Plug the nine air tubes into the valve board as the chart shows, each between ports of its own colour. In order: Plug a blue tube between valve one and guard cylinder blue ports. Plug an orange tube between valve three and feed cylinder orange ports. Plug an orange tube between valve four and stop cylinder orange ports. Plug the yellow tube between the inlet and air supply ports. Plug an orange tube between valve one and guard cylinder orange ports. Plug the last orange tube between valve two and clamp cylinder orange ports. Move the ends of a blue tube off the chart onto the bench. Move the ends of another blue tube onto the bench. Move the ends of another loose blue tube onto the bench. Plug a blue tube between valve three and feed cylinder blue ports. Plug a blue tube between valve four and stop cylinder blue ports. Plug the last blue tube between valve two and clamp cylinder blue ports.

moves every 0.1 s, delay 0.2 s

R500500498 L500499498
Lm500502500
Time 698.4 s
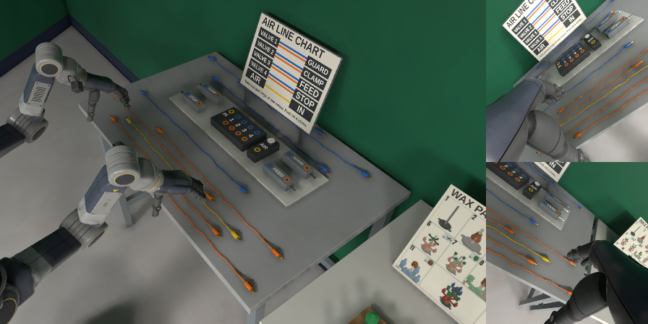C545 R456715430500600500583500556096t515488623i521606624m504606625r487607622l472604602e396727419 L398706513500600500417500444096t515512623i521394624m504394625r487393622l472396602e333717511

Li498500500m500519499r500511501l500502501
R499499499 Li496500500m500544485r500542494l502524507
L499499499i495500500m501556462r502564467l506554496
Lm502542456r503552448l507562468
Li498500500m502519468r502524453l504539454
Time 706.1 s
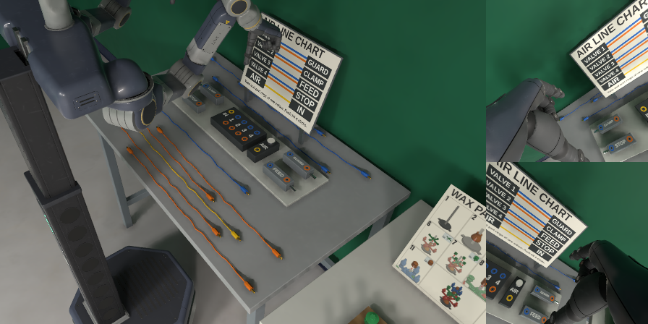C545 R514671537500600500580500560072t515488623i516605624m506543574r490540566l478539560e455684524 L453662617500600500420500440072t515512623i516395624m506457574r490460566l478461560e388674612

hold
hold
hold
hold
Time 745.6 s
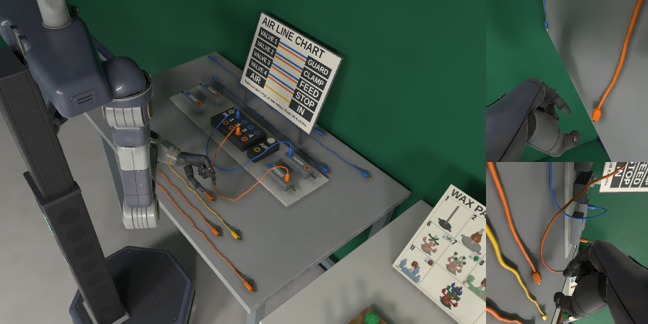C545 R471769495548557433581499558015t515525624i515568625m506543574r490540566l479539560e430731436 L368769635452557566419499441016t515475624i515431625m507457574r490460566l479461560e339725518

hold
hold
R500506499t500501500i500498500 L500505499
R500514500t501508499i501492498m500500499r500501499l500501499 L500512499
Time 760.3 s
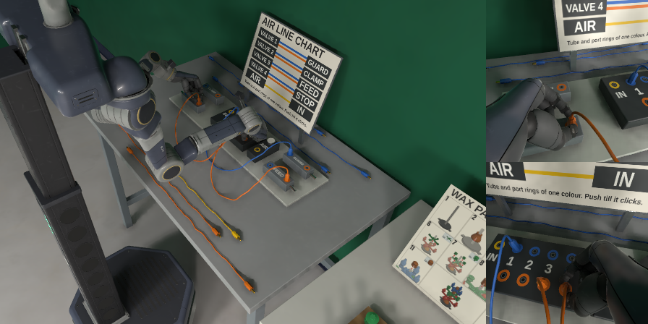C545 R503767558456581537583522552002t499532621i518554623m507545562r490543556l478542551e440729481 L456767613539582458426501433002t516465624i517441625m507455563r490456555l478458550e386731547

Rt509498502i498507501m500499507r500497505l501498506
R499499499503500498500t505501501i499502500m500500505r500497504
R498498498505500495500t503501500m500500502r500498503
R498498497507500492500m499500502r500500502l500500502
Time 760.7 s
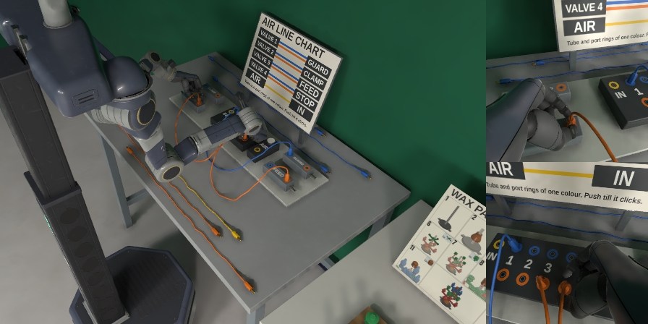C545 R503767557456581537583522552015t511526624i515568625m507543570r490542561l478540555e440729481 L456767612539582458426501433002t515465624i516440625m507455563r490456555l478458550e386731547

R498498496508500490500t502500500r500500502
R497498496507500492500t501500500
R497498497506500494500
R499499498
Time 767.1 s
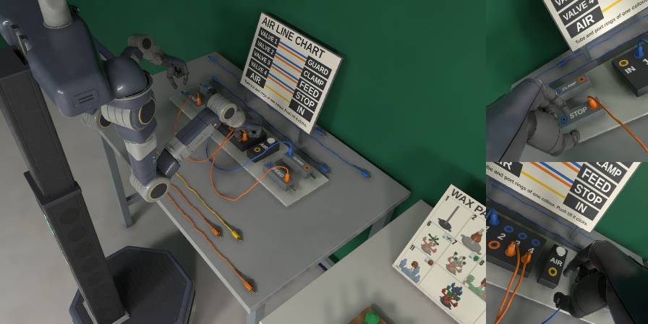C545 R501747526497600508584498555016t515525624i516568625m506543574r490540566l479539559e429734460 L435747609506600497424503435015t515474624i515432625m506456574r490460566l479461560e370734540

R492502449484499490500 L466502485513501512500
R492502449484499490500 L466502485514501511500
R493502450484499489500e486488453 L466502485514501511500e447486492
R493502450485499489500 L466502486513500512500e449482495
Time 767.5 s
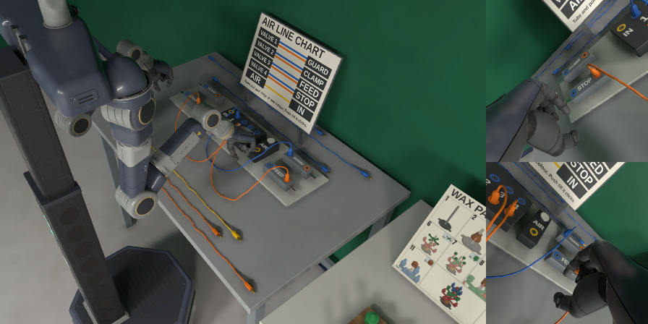C545 R499748505511599487582498557016t515525624i516568625m506543574r490540566l479539559e423733448 L421748605490598515423502437015t515474624i515432625m506456574r490460566l479461560e355733535

R493502450485499489500 L466503486513500512500
R492504450485499489500 L467504486513501512500
R492505450484499489500 L468507486513501512500
R494510455485500490500 L471514488513500512500
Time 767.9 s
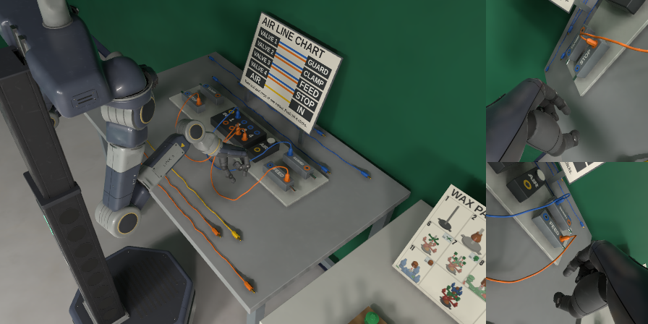C545 R496748482528589465581498558016t515525624i516568625m506543574r490540566l479539559e416726426 L406749600474590536422502438015t515474624i515432625m506456574r490460566l479461560e332725532

R495520463486500490500 L477524491513500512500
R496530472486499490500 L483532494513501512500
R497538481487499491500 L488537495513501511500
R498538488490500493500e503502501 L491534496511501509500
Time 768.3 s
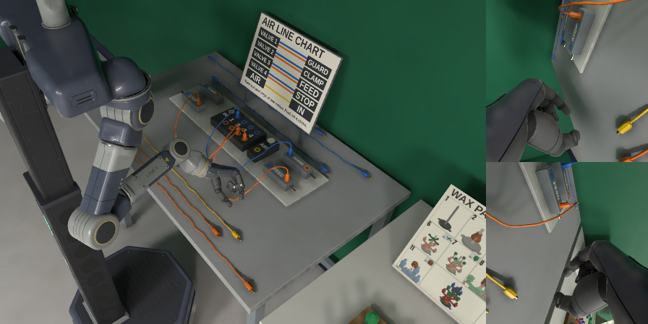C545 R493754460542571444580499560016t515525624i516568625m506543574r490540566l479539559e407711408 L391756595459573555421501439015t515474624i515432625m506456574r490460566l479461560e317714530

R499528493493500495500 L494524498508501507500
R499516496495500497500 L496513499504500504500
R499507498498500499500 L498505499
L499501500500500500500
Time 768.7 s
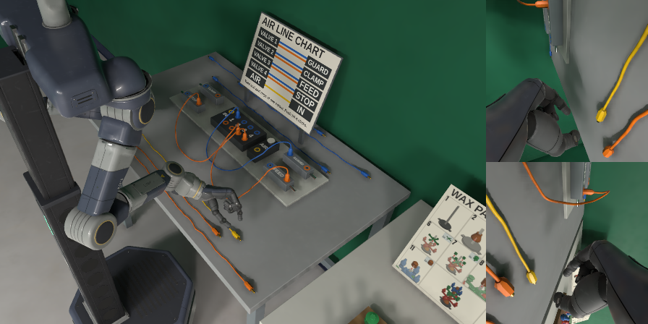C545 R492768455549558435580500560016t515525624i516568625m506543574r490540566l479539559e408712409 L388768594451558566420500440015t515474624i515432625m506456574r490460566l479461560e318715531

hold
hold
R500506500 L500506500
R500513500 L500513500
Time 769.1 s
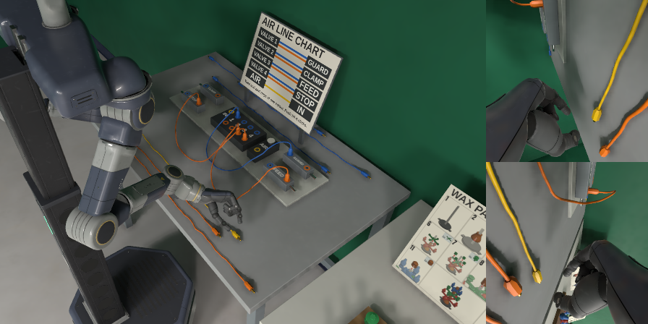C545 R492769455549558435580500560016t515525624i516568625m506543574r490540566l479539559e408712409 L387769594451558566420500440015t515474624i515432625m506456574r490460566l479461560e318715531

R501519501 L501518500
R501522501 L501521500500500501500
R500519501 L501519500
R500515501 L500515500
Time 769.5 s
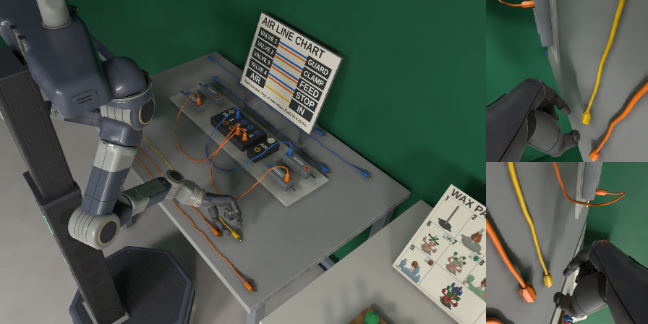C545 R492775455549558435580500560016t515525624i516568625m506543574r490540566l479539559e409714410 L388775594451557566420500440015t515474624i515432625m506456574r490460566l479461560e319716531

R500510500 L500509500
R500506499 L500505500
hold
R499502500500500500500
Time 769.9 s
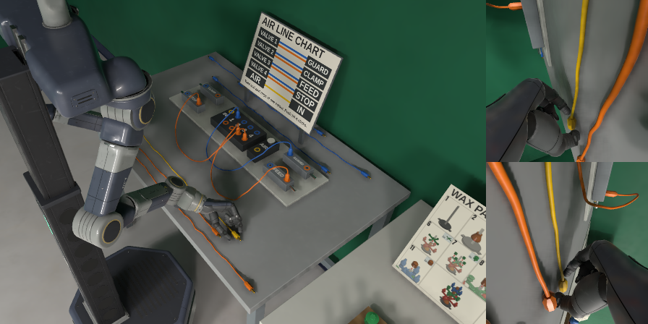C545 R492781455549558435580500560016t515525624i515568625m506543574r490540566l479539559e410716412 L388781594451557566420499440015t515474624i515432625m506456574r490460566l479461560e322718532

hold
hold
Rt501508500i500493500 Lt500493500i500508500
Rt501511500i501490500 Lt501495499i501505499
R500501499t501504500i501495500 Lt501485496i502515496m500500497r500500497l500500498
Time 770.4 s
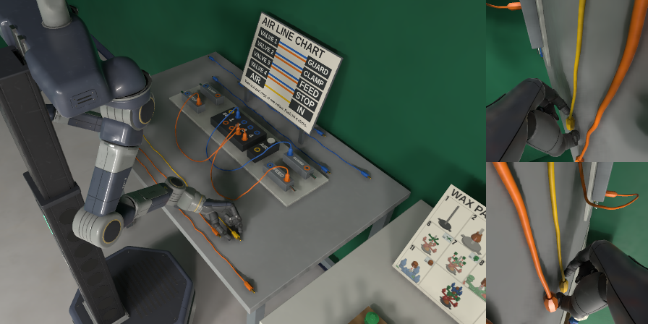C545 R492781455549557435580500560015t514525624i515568625m506543574r490540566l479539559e410716413 L388781594451557566420499440015t515474624i515432625m506456574r490460566l479461560e322718532

Rt502515495i503483495m500500499r500500498l500501499 Lt502483495i503517494l501500497
Rt504528488i506470487m500500497r500500497l500501498 Lm500500497r500500497
Rt505536482i507463481l501500497 Li502512496m500500497r500500497l501499497
Rm500500497r500500497l501501497 Li502512496m500500497r500500497
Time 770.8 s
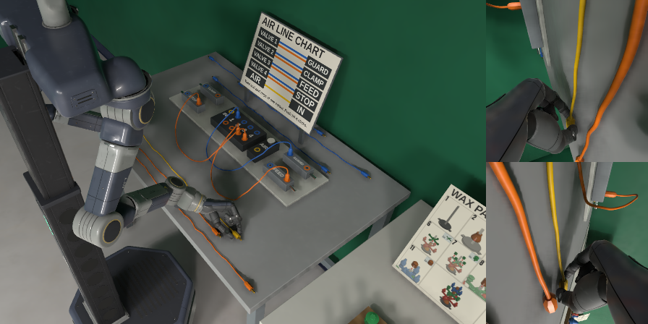C545 R493781455550557435580500560004t515534624i515563625m506543574r490540566l479539559e410716412 L388781594451557566420499440002t515466622i516440624m506456572r490460564l479461558e322718532

Rt504532483m500500497r500500497 Lt501487496i502513496m500500497r500500497l500500498
Rt504532484i507466482m500500497l500500498 Lm500500497r500500497l500500498
Rt504530485i506467483m500500497r500500497l500500498
Rt504528486i506469484m500500497l500500498 Lt501486495i502514495m500500497r500499497l500499498
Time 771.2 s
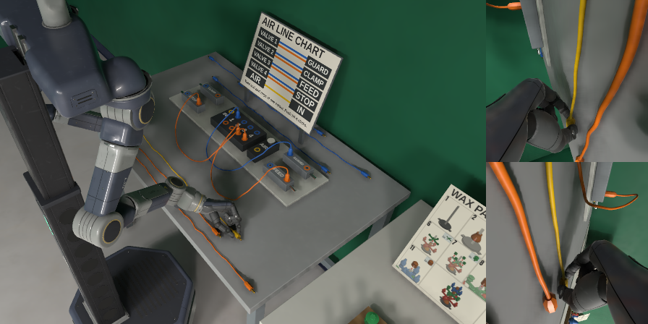C545 R493781455550557435580499560000t515538623i516560625m506543569r490540561l479540555e410716412 L388781594451557566420499440002t515465623i516441624m506456568r491460560l479460555e322718532

Rt504526488i506471486m500500497r500501497l500501498 L499501500
Rt504525489i505472487m500500497l500501498 Lm500500497l500499498
Rt503524490i505473488r500501498 Lt502484494i503516494r499499499
Rt503523490i505474488m500501498r500501498l500501499 Lt503480493i504519492m500499498l500499499
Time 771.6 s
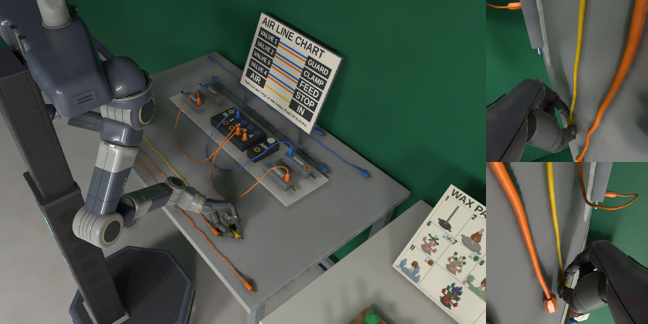C545 R493781455550557435580499560000t515537623i516560625m506543566r490540559l479540553e410716412 L388781594451557566420500440002t515465623i516441624m506456566r491459558l479459553e322718532

R499498500501500501500t503522491i504475489l500501499 L500497500500500499500t503475490i504525489r499499499
R499491501502500503500m500501499r500501499 L502492499498500498500t504472487i505528486r500499499
R499479504505500505500t503518493i503478491m500501499r500501499 L504482497495501497500t504469485i503531483r500498499
R499466507508500507500t503511496i499486495 L506470497492502496500t504475489i502525488m500500499l500500499e489491499
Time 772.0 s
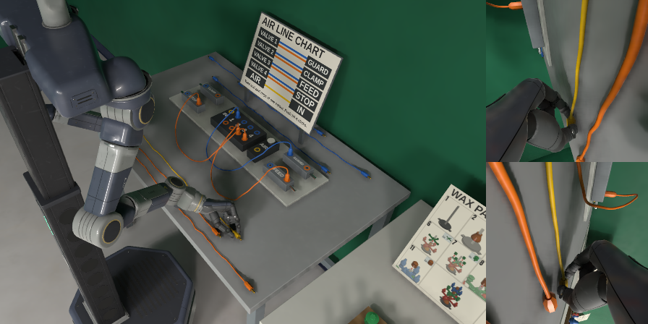C545 R492781455549559436580500560000t515537623i518560625m506544563r490542556l478542551e409715412 L388780594451558565420500440001t515464623i519441625m506455563r490458557l478458551e321718532

R499458510510499509500t504508497i497490496r499501499e496488488 L508463497490502495500t504483494i502517493m500500498r500499499l500499499e489491499
R500456512512499510500e500491490 L510460497490501494500t504485495i502515495m500500499e493493498
R503459515513500511500t504511497i501489496e504499497 L513461498489501493500t503486495i502513495
R506462519513500511500t503517494i503484494e510509506 L518464500488501493500t501487496i501512496
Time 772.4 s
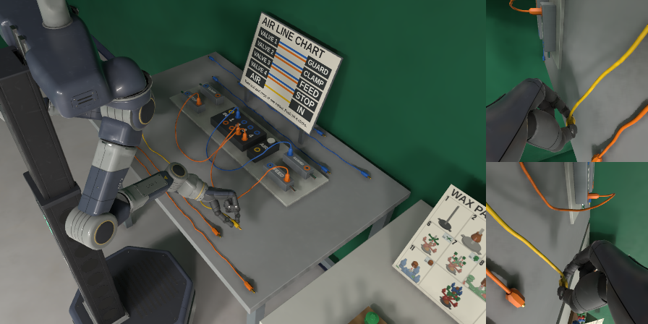C545 R492766459542572445579501561002t515535623i516560625m506545563r490543556l478542551e407711407 L391767592457569558418498442002t516465623i516441624m506455562r490457556l478458550e317714531

R509466524513499511500t503523491i504479491 L523466501487502493500t501484494i502515494m500500501l500501500
R510469527513499511500t503526489i504475489 L526468502487502492500t501486495i503514495
R509474531514501510500t502522491i503479491 L528472503487502492500
R508481535515503507500t502519492i502480491 L531477503486502492500t500487495i502513495
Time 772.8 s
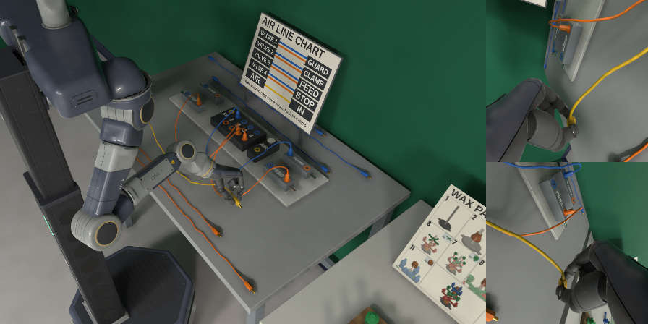C545 R495750469529587461579501562002t516536623i517560625m506545562r489543556l478542551e413718414 L400752592466583545417496445002t516465623i516441625m506455562r490457555l478458550e324720531

R507489539515505504500t502512496i501487495 L534484503486502492500
R505495543515507502500 L537492503486502492500
R504498545516509501500i501488496 L539497503486502492500t501486495
R504499546516509500500 L539498503487502492500
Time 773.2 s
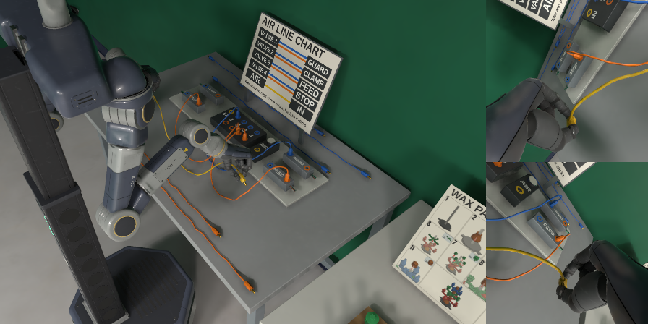C545 R498743483520596479581496558002t516536623i517560625m506545562r489543556l478542551e418727427 L413744592476593529415495448002t516465623i516441624m506455562r490457555l478458550e341729534

R505499544516508501500t502514495i502486495 L539498503487502492500
R506498540515506502500t502513496i502487496 L539498503486502491500
R508499533513502505500t502516494i502484494 L539498503486502491500
R511500526511497508500t501513496i501487496 L539498503487502492500t502484494i503516494
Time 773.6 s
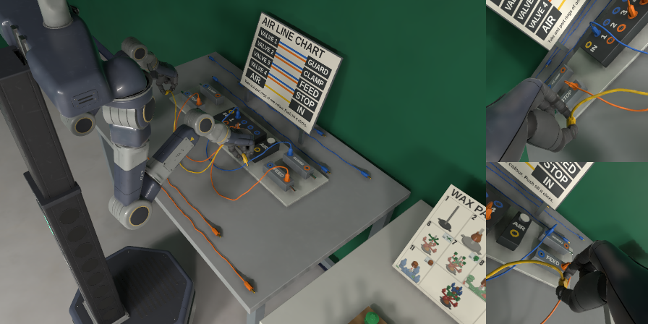C545 R501743504517598500588485545002t516536624i516560625m506545562r489543556l478542551e423732440 L431743592488599509412494452002t516465623i516441624m506455562r490457555l478458550e364734538

R515499521510493510500t502516494i502484494 L539499503487502492500
R517499517510491511500t501514495i502486495 L539499503487501491500t502480492i504519492
R517499516510491512500 L539499503487501491500t502476491i504523490
R517499516509490512500t501512496i502488496 L539499503487502491500t503473488i504526487
